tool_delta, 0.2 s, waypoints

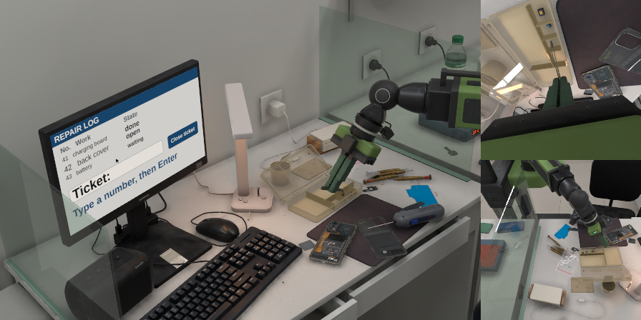R 173 941 1512, -50 85 -18, 64 22 -74, 3. Camera 1010, -3 49 87, 100 5 0

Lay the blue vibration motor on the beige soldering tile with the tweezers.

R503519488492489458502
